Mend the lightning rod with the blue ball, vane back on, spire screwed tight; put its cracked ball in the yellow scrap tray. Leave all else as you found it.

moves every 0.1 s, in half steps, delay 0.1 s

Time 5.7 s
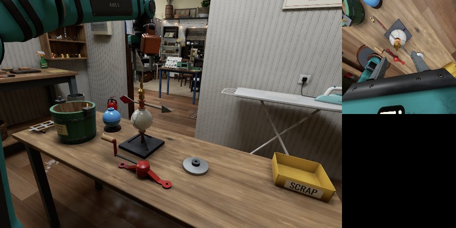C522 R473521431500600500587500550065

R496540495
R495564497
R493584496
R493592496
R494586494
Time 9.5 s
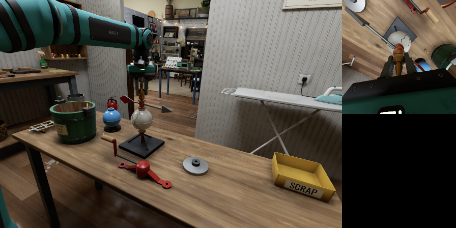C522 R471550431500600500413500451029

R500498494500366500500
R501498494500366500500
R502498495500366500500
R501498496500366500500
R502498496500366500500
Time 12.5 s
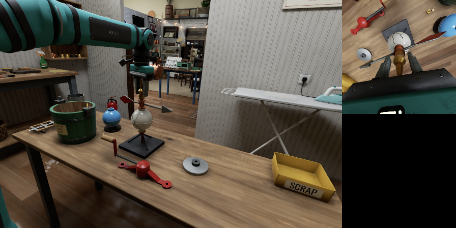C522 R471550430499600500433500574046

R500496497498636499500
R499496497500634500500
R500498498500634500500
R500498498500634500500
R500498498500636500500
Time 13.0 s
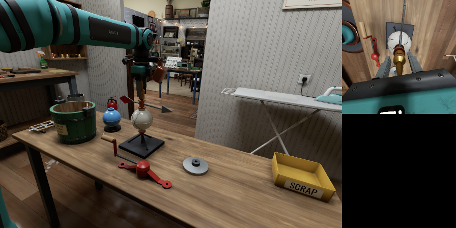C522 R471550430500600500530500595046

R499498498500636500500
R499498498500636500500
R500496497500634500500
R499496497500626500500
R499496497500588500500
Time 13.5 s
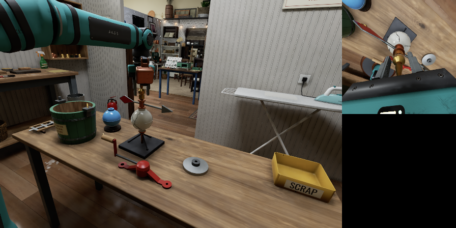C522 R471550431500600500598500522046

R498498498500544500500
hold
hold
R500498496500500500500
hold
R500498496500498500460
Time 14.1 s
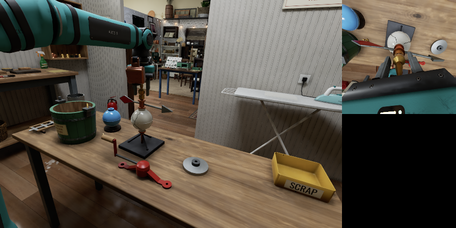C522 R471550430500600500600500493046

R500496498500484500460
R500496498500464500467
R500496498500428500500
R500496498500396500500
R500496498500374500500
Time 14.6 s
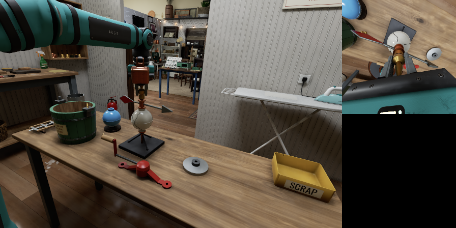C522 R471550430500600500598500521028

R499496497500366500500
R499496497500364500500
R497498497500366500500
R498498497500366500500
R498498496500366500500
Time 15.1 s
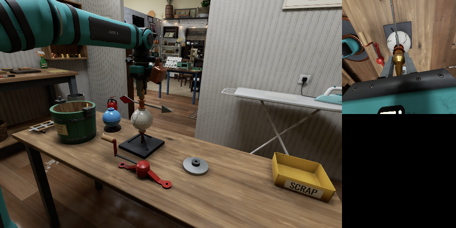C522 R471550431500600500533500595028

R497498497500364500500
R498498496500364500500
R497498495500364500500
R498498495499364502500
R497498493499364502500
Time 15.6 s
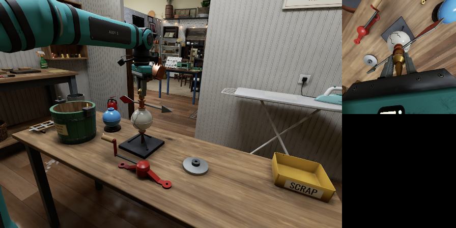C522 R471550431500600500434500576028

R497498494499366501500
R499498494500366500500
R498498494500366500500
R499498494500364500500
R500498494500364500500
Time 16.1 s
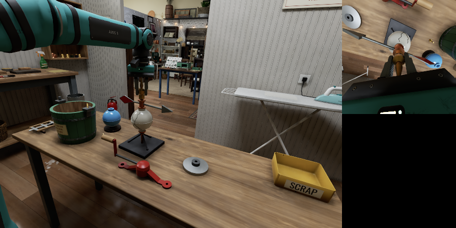C522 R471550431500600500402500482028

R500498494500364500500
R501498494500364500500
R500498494500366500500
R501498494500366500500
R502498495500366500500
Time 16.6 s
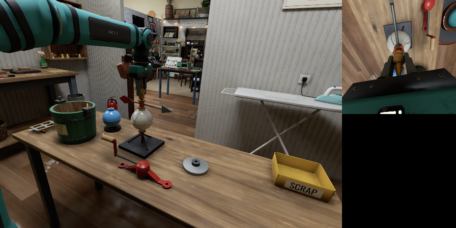C522 R471550431500600500467500406028

R501498496500364500500
R502498496500364498500
R501498496500372498500
R502498496500412500500
R502498497500456500500
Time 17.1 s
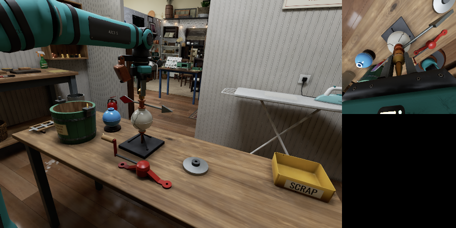C522 R471550431500600500563500422028

hold
hold
hold
R500498497500516500518
R500496497500536500500
R500496497500574500500
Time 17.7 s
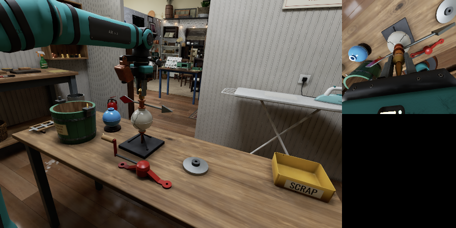C522 R471550430500600500570500428029

R500496497500606500500
R499498497500628500500
R501498498500634500500
R500498498500634500500
R500498496500634500500
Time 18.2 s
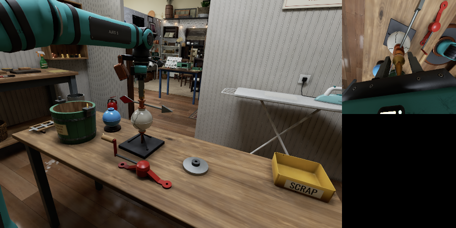C522 R471549431500600500500500400046

R499498496500634500500
R498498496500636500500
R499496498502636499500
R500496497501636499500
R499496497501634498500
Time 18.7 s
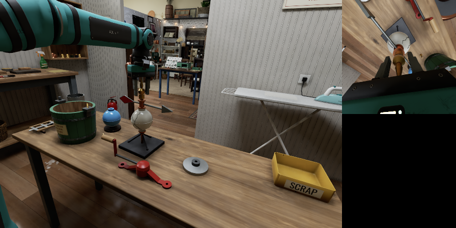C522 R471549431500600500413499450046

R499498496500634500500
R500498498500634500500
R500498498500636500500
R499498498500636500500
R498498497500636500500
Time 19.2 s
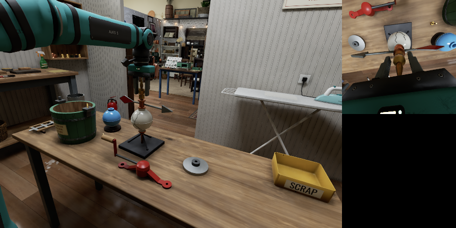C522 R471549431500600500413500550046

R500498497500634500500
R500496497500634500500
R499496497500634500500
R498498498500636500500
R500498498498636498500
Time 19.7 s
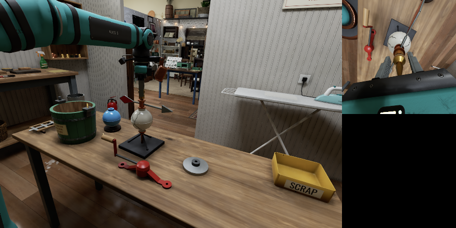C522 R471549430499600500499500600046

R500498498498636498500
R499498498500634500500
R500498497500634500500
R500496497500634500500
R499496497500628500500
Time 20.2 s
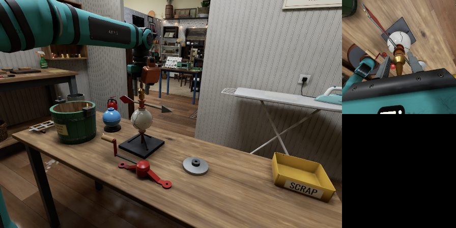C522 R471549430500600500586500551046

R499498497500590500500
hold
hold
hold
hold
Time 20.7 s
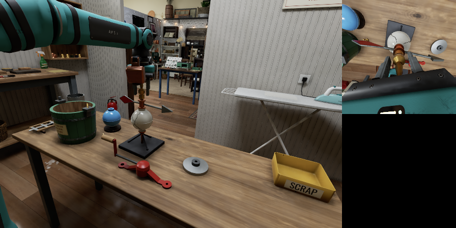C522 R471550431500600500600500493046

R500496498500484500460
R500496498500464500460
R500498498500428500460
R500498496500396500500
R501498496500374500500
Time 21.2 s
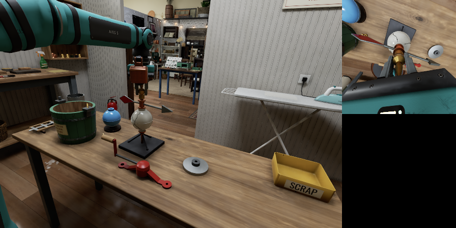C522 R471549431500600500599500513029

R499498497500366500500
R499498497500364500500
R498498496500364500500
R499498496501366502500
R498498496500366500500
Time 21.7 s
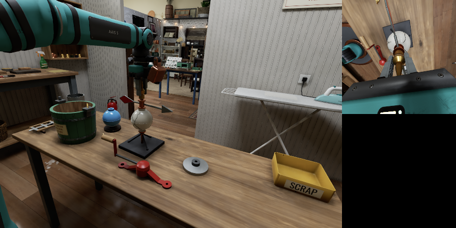C522 R471549431500600500542500591029

R499498496500364500500
R498498496500364500500
R499498496500364500500
R498498495500366500500
R499498494500366500500
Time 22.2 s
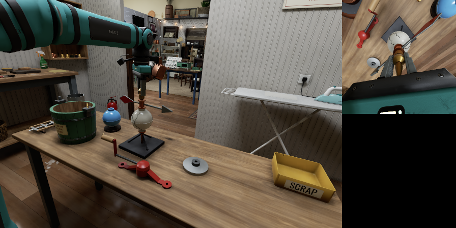C522 R471549431500600500443500582029

R499498496500364500500
R500498496500364500500
R500498494500364500500
R499498494500366500500
R501498494500366500500
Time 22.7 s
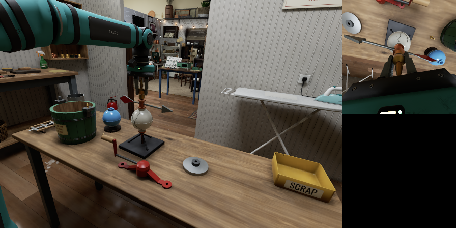C522 R471549431500600500400500492029

R499500496500364500500
R500500496500364500500
R500500494500364500500
R501500494500366500500
R500500496500366500500
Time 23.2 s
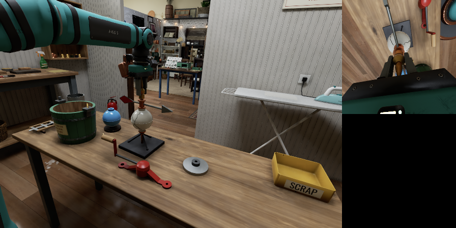C522 R471549431500600500457500410029

R501500496500364500500
R500500496500364500500
R501500496500372500500
R502500496500412500500
R501500496500456500500
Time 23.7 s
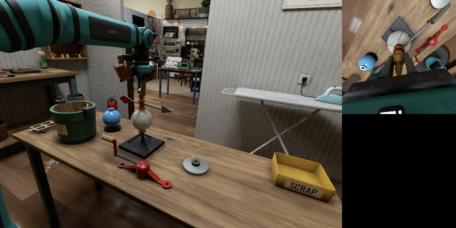C522 R471549431500600500556500417029

hold
hold
hold
R500498497500516500517
R500498497500536500500
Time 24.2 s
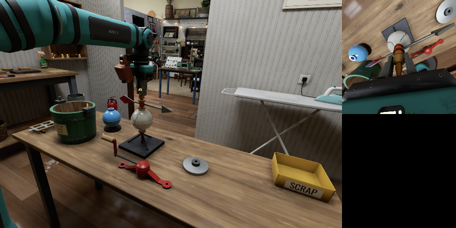C522 R471549431500600500571500430029

R500498497500574500500
R500496497500606500500
R499496497500626500500
R499496497500634500500
R499498496500634500500
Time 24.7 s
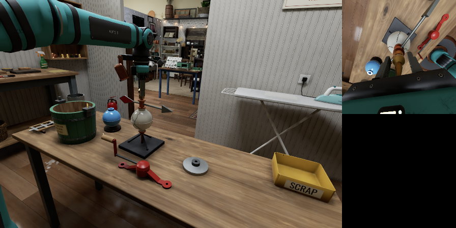C522 R471549431500600500520500402046

R500498496500636500500
R499498496500636500500
R499498498502636499500
R499498498502634499500
R500496497501634499500
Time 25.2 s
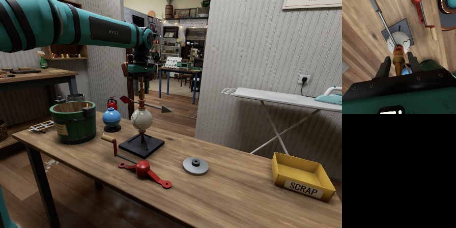C522 R471549430499600500425499433046

R499496497500634500500
R501498498500636500500
R500498498500636500500
R500498498500636500500
R499496496500634500500
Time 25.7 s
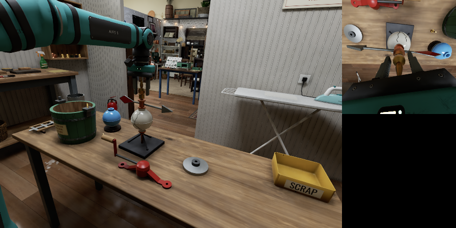C522 R471549431500600500405500531046

R498498497500634500500
R500498497499634499500
R500498497498636499500
R499496497500636500500
R498496498500634500500
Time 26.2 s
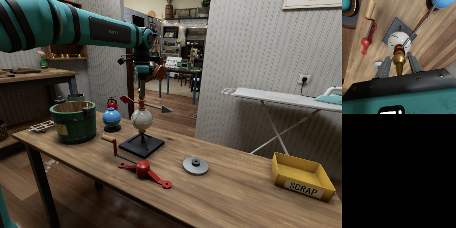C522 R471549430500600500479500598046

R500498498500634500500
R500498498500634500500
R501498497500636500500
R500496497500636500500
R500498497500636500500
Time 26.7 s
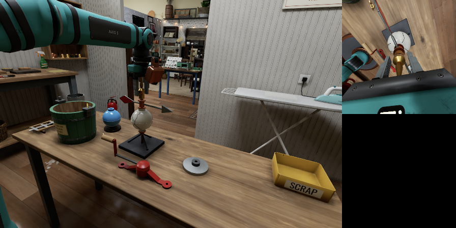C522 R471549430500600500574500567046

R499498497500628500500
R499498497500588500500
R498496498500544500500
R500498498
hold
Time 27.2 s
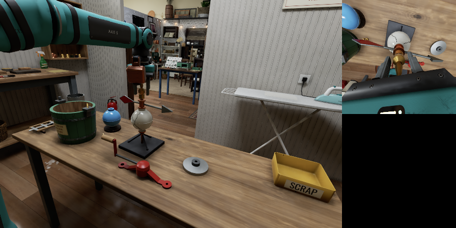C522 R471549430500600500600500493046

hold
R500496496500484500460
R500496496500464500460
R500496498500426500460
R500498498500394500500
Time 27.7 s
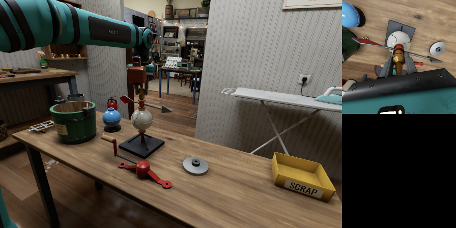C522 R471549430500600500600500501029

R498498498500374500500
R499498497500368500500
R499498497500366500500
R498498496500364500500
R498498497500364500500
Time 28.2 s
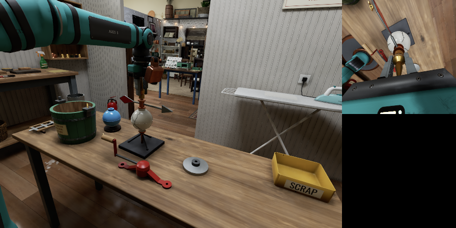C522 R471549431500600500560500580028

R498498496500364500500
R497498497500364500500
R498498496500364500500
R499498496500364500500
R498498495500366500500
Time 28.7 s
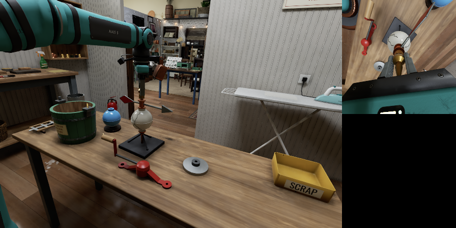C522 R471549431500600500461500592028

R499498494500366500500
R497498494500366500500
R499498494498364501500
R498498494498364501500
R499498494500364500500
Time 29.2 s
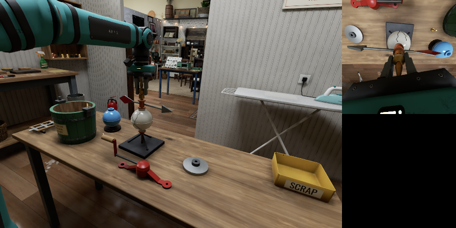C522 R471549431500600500401500513028

R501498494500366500500
R500498494500366500500
R500498496500364500500
R500498494500364500500
R501500494500364500500
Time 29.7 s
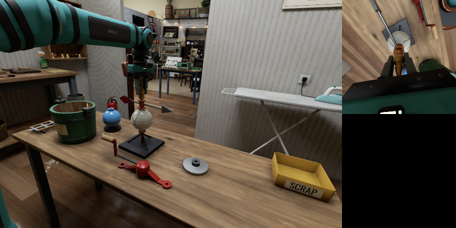C522 R471549431500600501439501421028

R500500496498366501500
R501500496498366500500
R500500496500366500500
R501500496500372500500
R502500496498410499500
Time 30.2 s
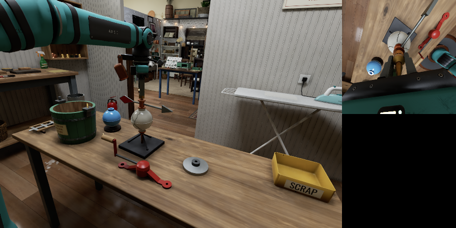C522 R471549431500600500538501408028

hold
hold
R501500496500498500500
hold
hold
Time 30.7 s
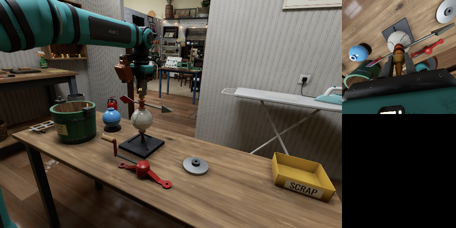C522 R471549431499600500571501430028

R500498497499516499518
R500498497499536499500
R500496497500572500500
R500496497500604500500
R499496497500624500500
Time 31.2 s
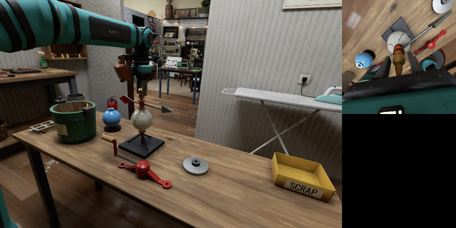C522 R471549431500600500549500413046

R499498497500630500500
R499498496500632500500
R500498496502632500500
R499498496502632500500
R499498498502632499500
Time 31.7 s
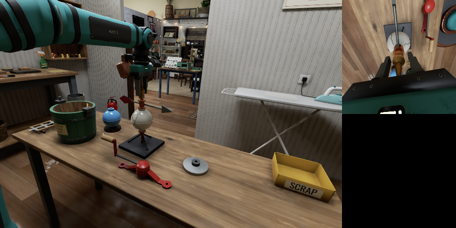C522 R471549430500600500452500412046

R499496498500632500500
R500496497500632500500
R499498497500632500500
R499498497500632500500
R500498498500630500500
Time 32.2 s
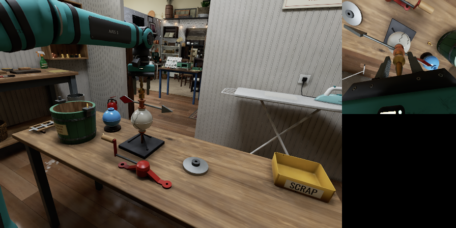C522 R471549430500600500400500495046

R500496498500630500500
R499496496500632498500
R498498496499632498500
R500498497500632500500
R500498497500632500500
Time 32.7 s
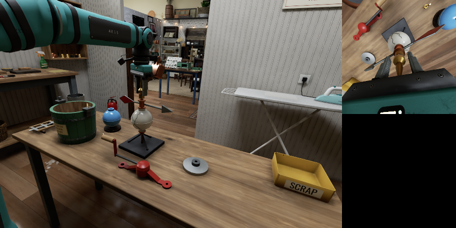C522 R471549430500600500443500582046

R499498497500632500500
R499498497500632500500
R500498498500630500500
R500496498500624500500
R499496498499586498500
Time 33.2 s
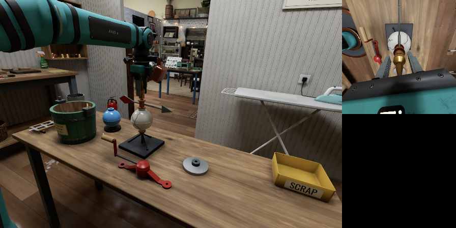C522 R471549430500600500540500592046

R499496498499544498500
hold
R500498497
hold
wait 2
R500498497501484502460
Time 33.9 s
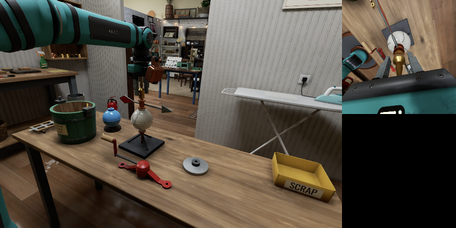C522 R471549431500600500564500577046

R500498497501464502460
R500498497500428500460
R498498497500398500471
R498498496500376500500
R499498496500370500500
